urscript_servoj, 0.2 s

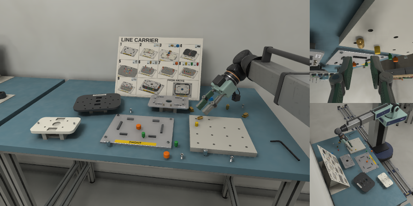R joints 83 87 169 158 43 -104 72, 292 -697 917, 63 36 -69, -50 87 0, 28. Torso joints 630. Base. Camera 385 -22 1279, 12 -88 -46, -99 -14 0
servoj([1.4434, 1.5124, 0.169, 0.158, 0.7566, -1.8097, 1.2484])
rq_move(180)
set_torso([0.630])
set_base([0.000, 0.000, 0.0000])

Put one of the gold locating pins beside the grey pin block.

servoj([1.4370, 1.4876, 0.174, 0.162, 0.7324, -1.8194, 1.1942])
